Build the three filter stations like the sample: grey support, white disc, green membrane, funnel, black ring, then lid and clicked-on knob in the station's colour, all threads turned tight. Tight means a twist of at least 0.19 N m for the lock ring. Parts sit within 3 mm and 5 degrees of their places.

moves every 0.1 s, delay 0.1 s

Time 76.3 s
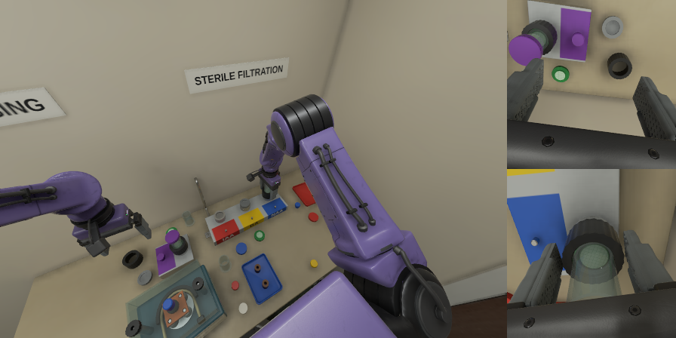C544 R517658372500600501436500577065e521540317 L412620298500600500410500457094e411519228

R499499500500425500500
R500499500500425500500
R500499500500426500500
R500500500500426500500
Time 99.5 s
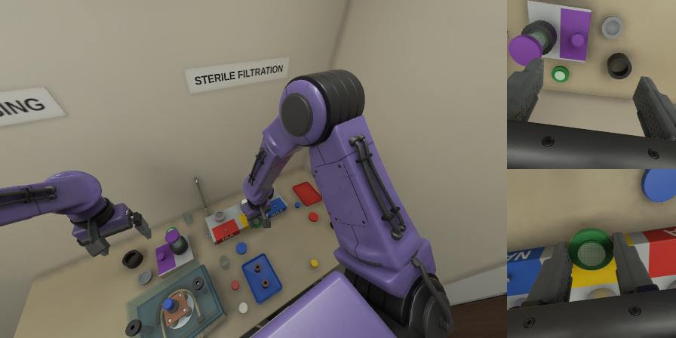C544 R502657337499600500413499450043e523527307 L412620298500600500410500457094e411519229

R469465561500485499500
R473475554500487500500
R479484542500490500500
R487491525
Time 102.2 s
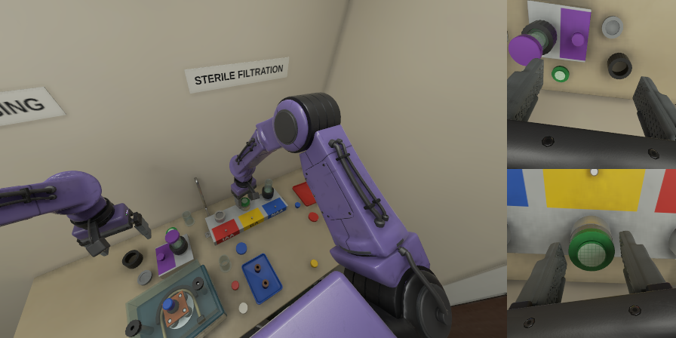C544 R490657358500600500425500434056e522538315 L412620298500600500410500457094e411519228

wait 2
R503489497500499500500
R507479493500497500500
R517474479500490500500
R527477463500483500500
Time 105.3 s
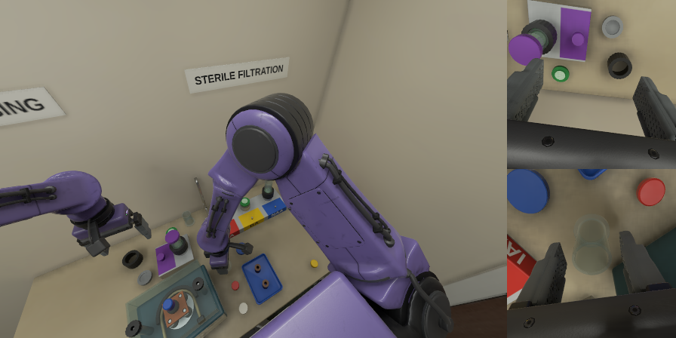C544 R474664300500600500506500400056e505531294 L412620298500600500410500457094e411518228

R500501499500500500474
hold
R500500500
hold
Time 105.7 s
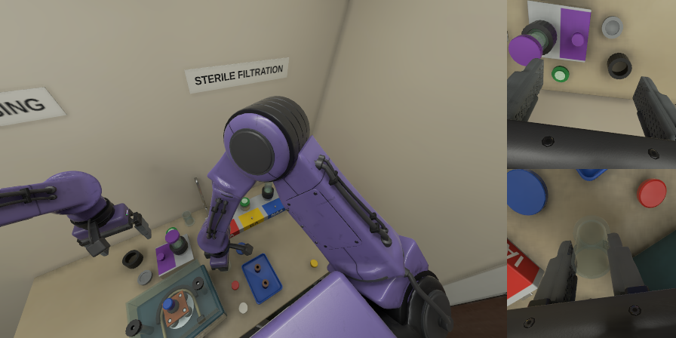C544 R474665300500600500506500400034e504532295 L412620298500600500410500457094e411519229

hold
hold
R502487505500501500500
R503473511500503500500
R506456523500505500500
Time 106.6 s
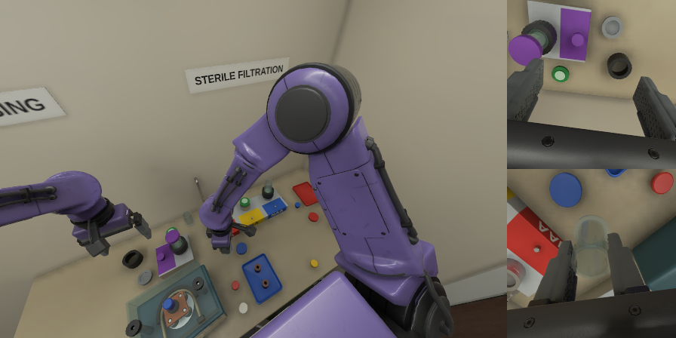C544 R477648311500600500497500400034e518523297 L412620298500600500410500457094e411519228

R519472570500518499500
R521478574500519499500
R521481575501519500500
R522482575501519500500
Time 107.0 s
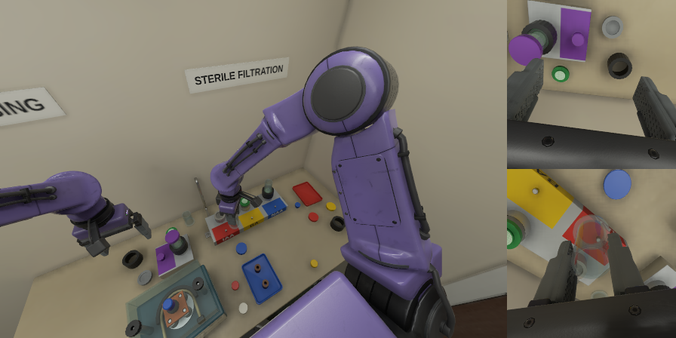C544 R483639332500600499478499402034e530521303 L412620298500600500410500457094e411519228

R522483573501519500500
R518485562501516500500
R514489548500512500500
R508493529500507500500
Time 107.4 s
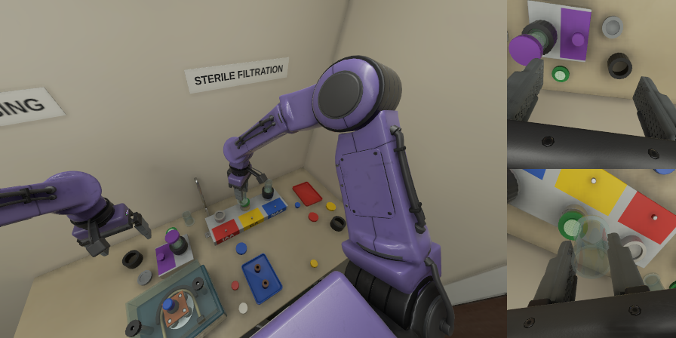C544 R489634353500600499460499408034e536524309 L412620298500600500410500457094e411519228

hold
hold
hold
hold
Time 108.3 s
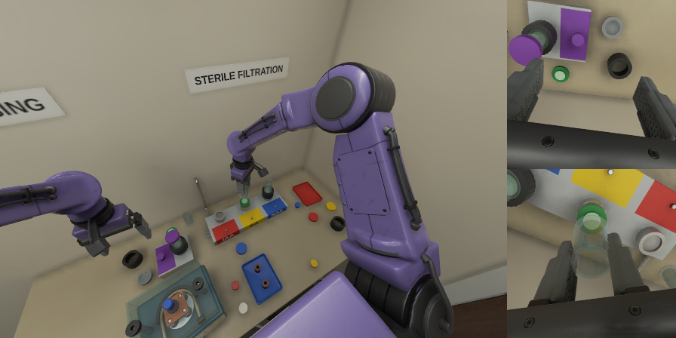C544 R491634359500600499456499410034e536527312 L412620298500600500410500457094e411519228

R499525500
R500518500
R500511500
hold
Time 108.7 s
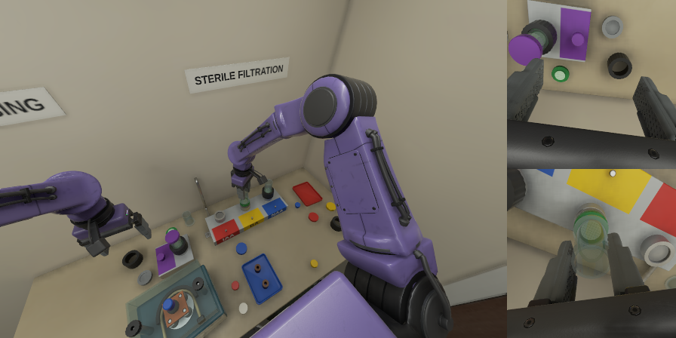C544 R490644358500600499456499410034e533531315 L412620298500600500410500457094e411519228

hold
R500501500
hold
hold
hold
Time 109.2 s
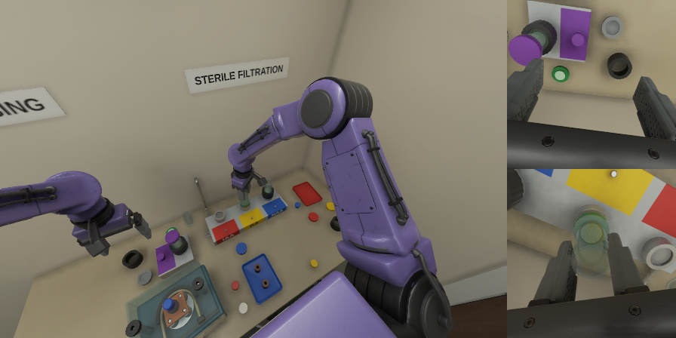C544 R490645359500600499456499410034e533532316 L412620298500600500410500457094e411519228

R500500500500500500514
hold
hold
hold
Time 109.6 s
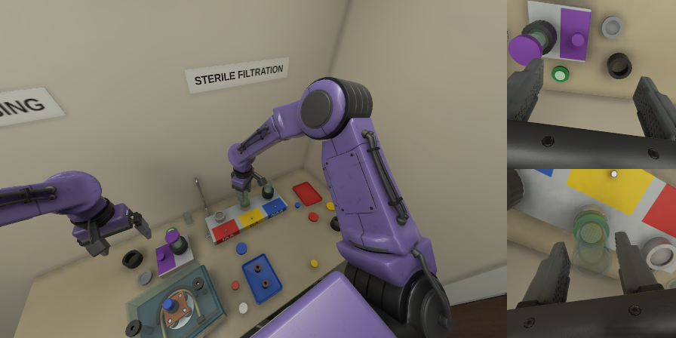C544 R490645359500600499456499410048e533532316 L412620298500600500410500457094e411519228

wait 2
R502483499
R507468498
R521455496500501500500
R539455492500502499528
R557464490e548472477
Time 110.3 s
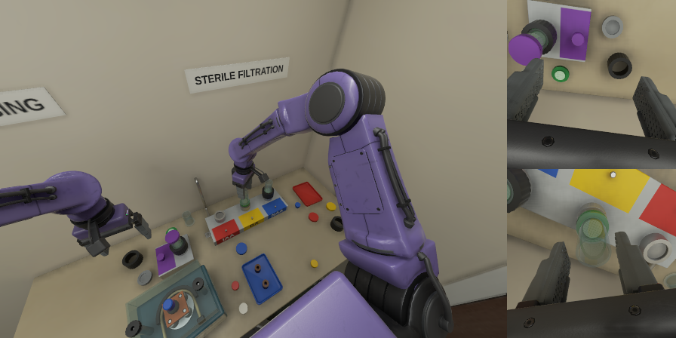C544 R491640358500600499456499410048e536528312 L412620298500600500410500457094e411519228

R569478487500503500500
R575494486
R577507485500503500500
R576515485
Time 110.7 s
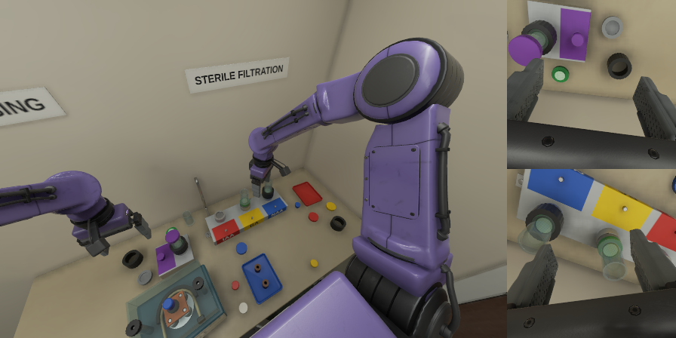C544 R511629355500600500453500412076e551520306 L412620298500600500410500457094e411519228

R576520485500503499500
R576522485499503499500
R576524485499503499500
R576524485499503499500
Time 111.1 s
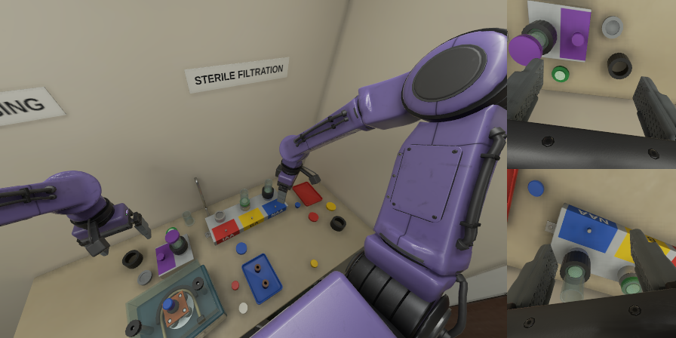C544 R531633351500600500451500413076e564518301 L412620298500600500410500457094e411519228

R576525485500503499500e528504492
R576524485e518503494
R577524485500503499500e511503498
R577524486e508505502
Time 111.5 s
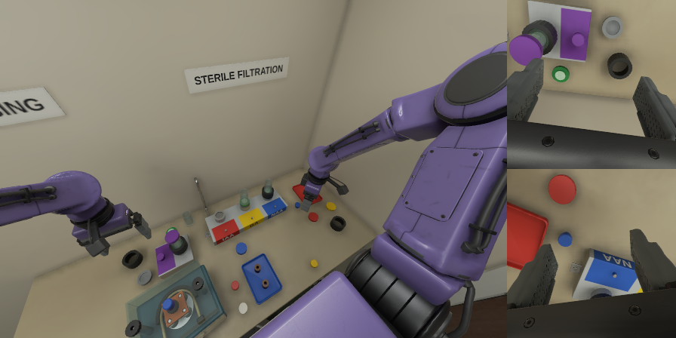C544 R557641346500600499448499415076e574520299 L412620298500600500410500457094e411519228

R576526487500503499500e510509507
R571534488e512517516
R562542489500502499500e518525521
R546544492500502499500e518529523
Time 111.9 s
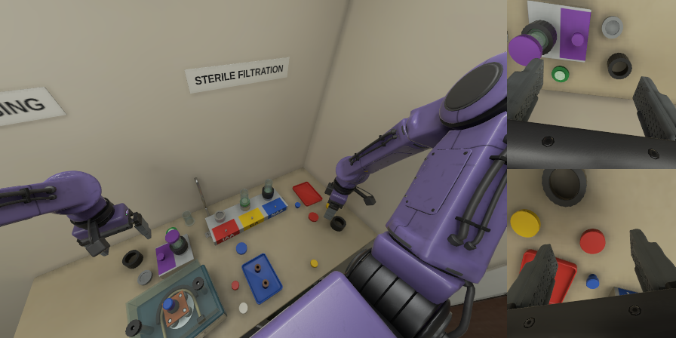C544 R580649342499600499446499416076e578522300 L412620298500600500410500457094e411519228

R529539495
R515526497
hold
R502505499
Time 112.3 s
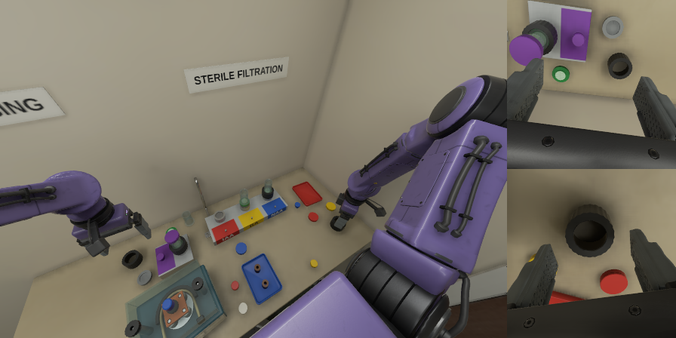C544 R591662340499600499444499417076e583530306 L412620298500600500410500457094e411518228

hold
hold
hold
R500511501
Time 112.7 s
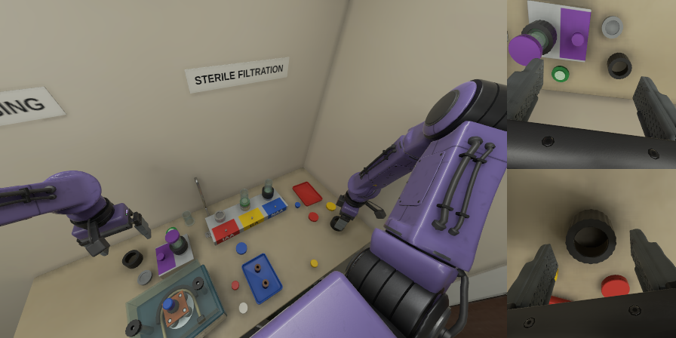C544 R592663340500600499444499417076e584531307 L412620298500600500410500457094e411518228

R500521501
R500526500
R500523501
R500515500
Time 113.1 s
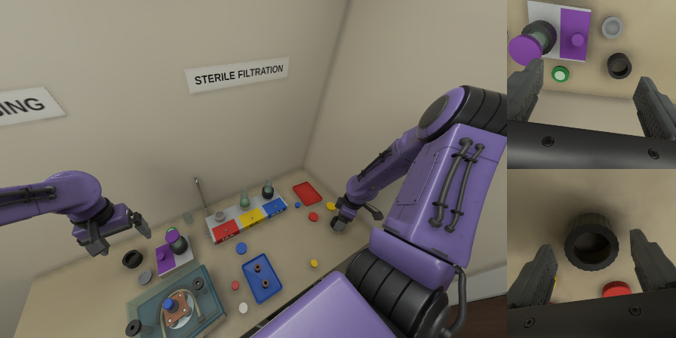C544 R592668340500600499444499417076e584535310 L412620298500600500410500457094e411518228

hold
hold
R500500500501500500469
hold
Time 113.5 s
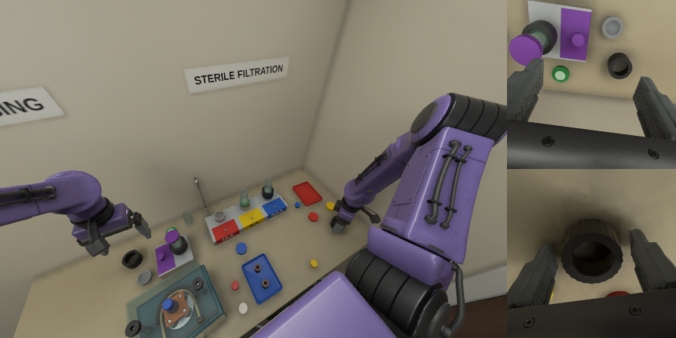C544 R592671340500600499444499417076e585538312 L412620298500600500410500457094e411518228

hold
hold
hold
hold
R500486500
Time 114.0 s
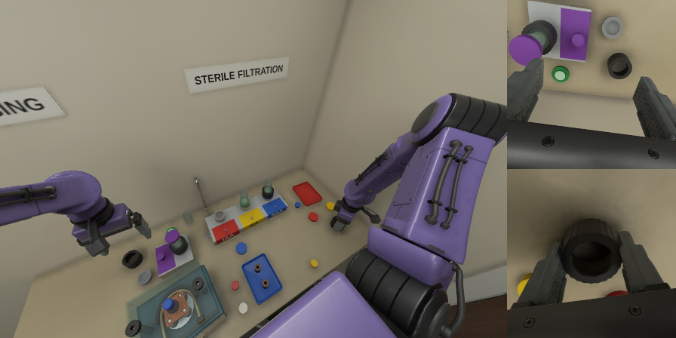C544 R592671340500600500444500417055e585538312 L412620298500600500410500457094e411518228

R498471500500499500500
R490453502500496500500
R478444503500492500500
R460447506500486500500
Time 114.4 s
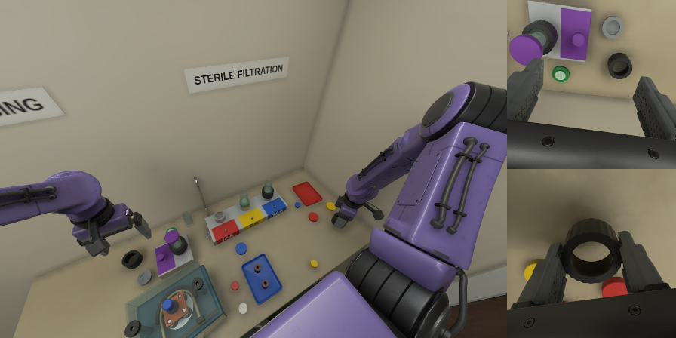C544 R590663340500600500446500416055e583532308 L412620298500600500410500457094e411518228

R445456509499480500500
R433467511499475500500
R428473513499473500500
R426477513500472500500
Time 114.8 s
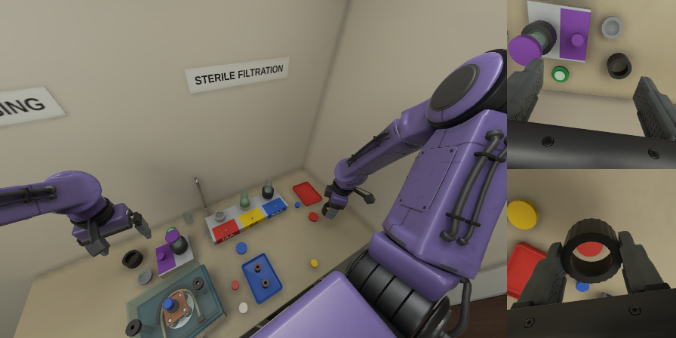C544 R575649343501600500464500407055e575522302 L412620298500600500410500457094e411518228

R425478513500472500500
R425478512500472501500
R425478513500472501500
R424478513500473501500
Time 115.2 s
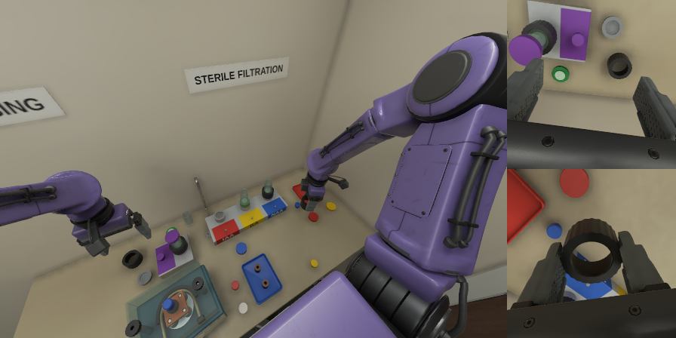C544 R552642347501600500493500400055e565518301 L412620298500600500410500457094e411518228

R424478514500473501500
R424478513500473501500
R424477513500472501500
R425478513500472501500
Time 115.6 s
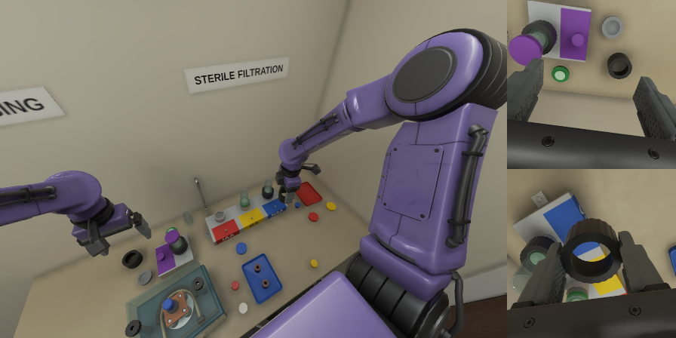C544 R529635352501600500522500402055e558518303 L412620298500600500410500457094e411518228

R425478513500472501500
R425478514500472501500
R427478513500473501500
R438481511500477501500
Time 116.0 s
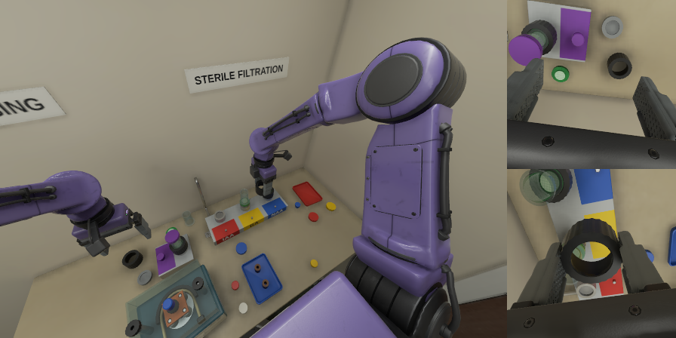C544 R506628356501600500550500413055e550520306 L412620298500600500410500457094e411518228

R453486508500483501500
R471491504500490501500
R486496502500495500500
hold
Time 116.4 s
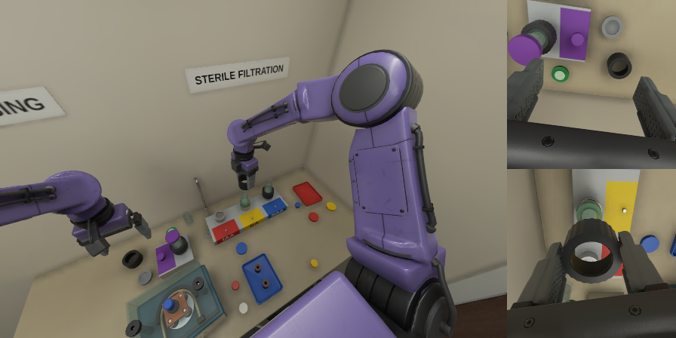C544 R492624358500600500565500424055e543524310 L412620298500600500410500457094e411518228

hold
hold
hold
R500518500
R499537500
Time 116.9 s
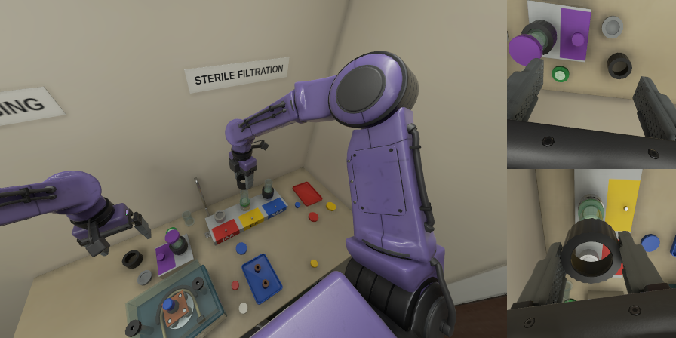C544 R491624359501600500566500425055e542524310 L412620298500600500410500457094e411518228

R500550500
R500551500
R500542500
R500533500
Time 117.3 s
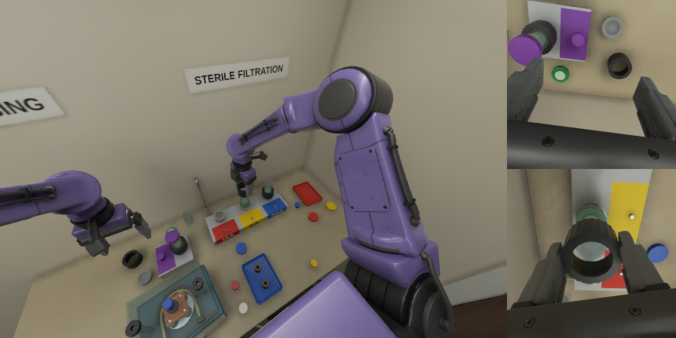C544 R491638359501600500566499425055e538529314 L412620298500600500410500457094e411518228

R500527499
R500525499
R500519500
hold
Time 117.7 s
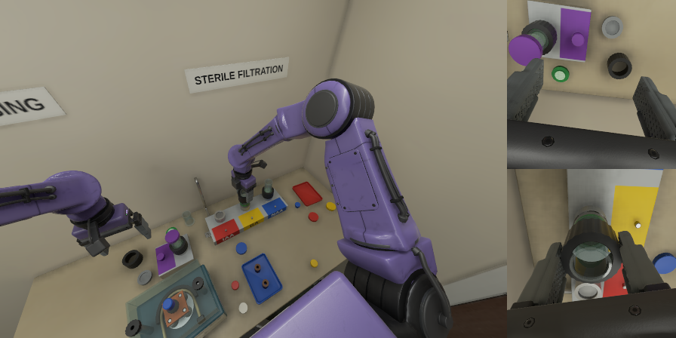C544 R491647359501600500566499425055e535534318 L412620298500600500410500457094e411519228

hold
R500501500
R500500499
hold
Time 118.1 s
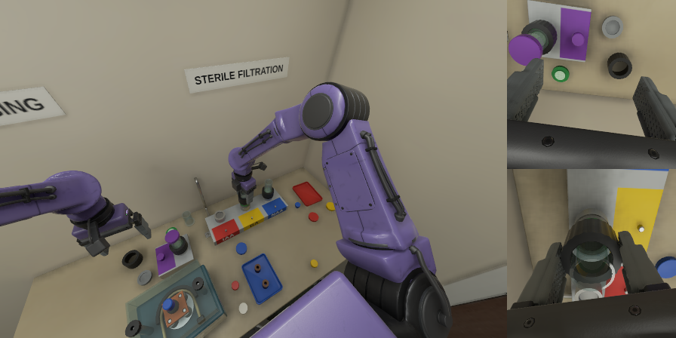C544 R491649359501600500566500425055e535535318 L412620298500600500410500457094e411518228

R500501499500500500504
R500510500
R500518499
R500521499
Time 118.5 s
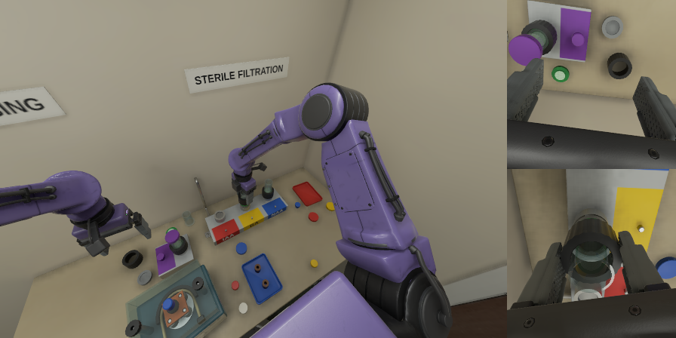C544 R491650359501600500566499425055e534535319 L412620298500600500410500457094e411518228

R500519499
R500514500
R500510500
hold
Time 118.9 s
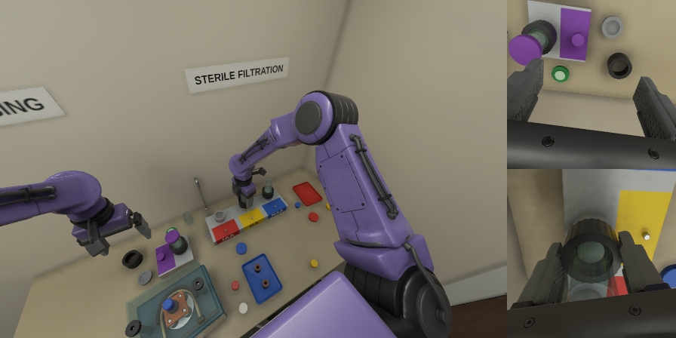C544 R490656358501600500566499425055e532539320 L412620298500600500410500457094e411518228

hold
hold
hold
R500502499500520500500
R500502499500540500500
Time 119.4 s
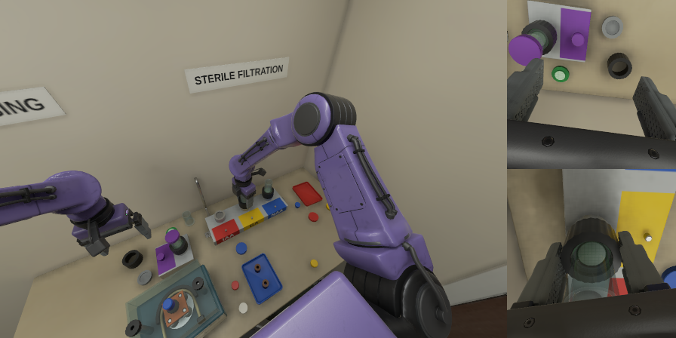C544 R490657359501600500566499425055e532540321 L412620298500600500410500457094e411519228

R500502499500558500500
R500502499500565500500
R500502499500568500500
R500502499500569500500
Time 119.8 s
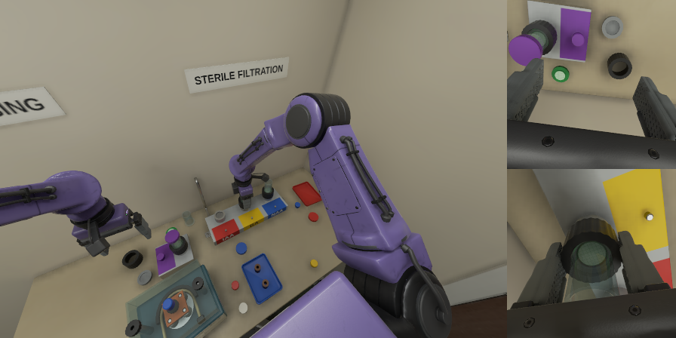C544 R490657359501600500532500405055e527538318 L412620298500600500410500457094e411519228

R500502499500569500500
R500502499500569500500
R501502499500569500500
R501502499500569500500
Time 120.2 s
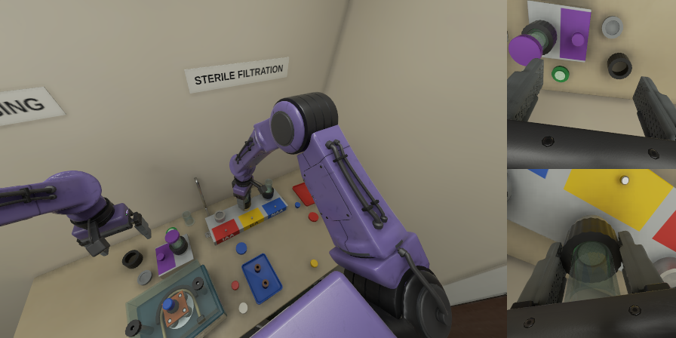C544 R490657359500600499454500411055e520537314 L412620298500600500410500457094e411519228

R501502499500569500500
R500502499500569500500
R500502499500569500500
R500502499500569500500
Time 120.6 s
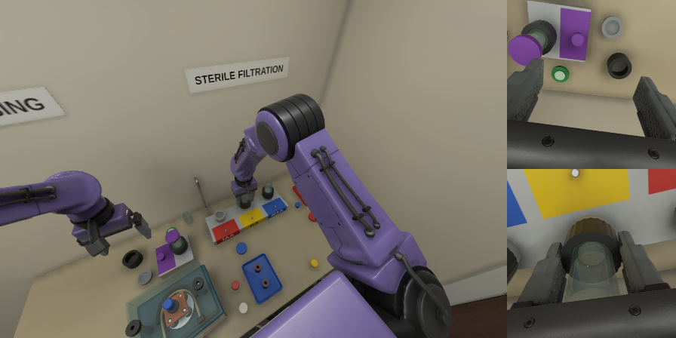C544 R490657359500600500406500465055e513537310 L412620298500600500410500457094e411518228

R500502499500569500500e485504491
R500502499500566500500e492503495
R500502499500549500500
R500502499500529500500
